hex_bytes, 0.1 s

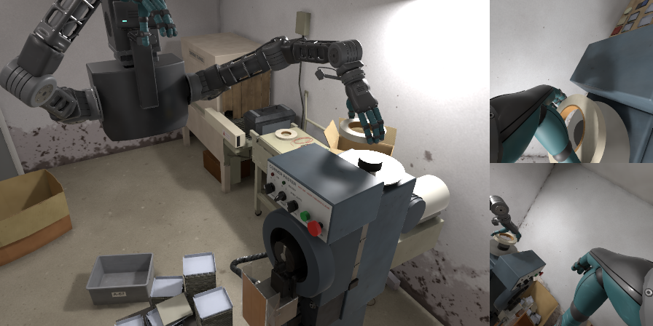R -208 183 896, 24 94 -24, 72 -34 -61, 96, tips 15 -12 123, 21 104 125, 4 106 125, -13 107 122. L 334 444 923, 26 96 3, -14 1 99, 96, tips 15 22 117, 22 -116 118, 4 -114 121, -13 -110 120. Base. Camera 2076, 0 51 86, 100 0 0

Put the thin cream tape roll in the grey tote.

8008008008008008000008008008008008008008008008008008008008008008008008008000008008008008008008007FC80A80C800800800800800800
